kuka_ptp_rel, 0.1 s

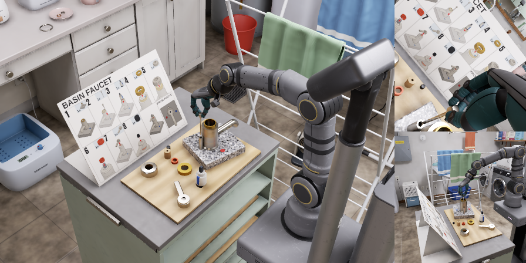R joints 8 0 -1 110 15 34 -23, 498 -27 193, 0 0 -100, 100 9 0, 6, tips 14 29 104, 20 48 105, 6 49 105. Torso joints 536. Base. Camera -319 912 1212, 50 -56 -66, -75 -66 0

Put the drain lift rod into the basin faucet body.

PTP_REL {A1 0.00, A2 0.20, A3 0.00, A4 0.30, A5 0.22, A6 -0.48, A7 -0.25}
GRIP(0.0)
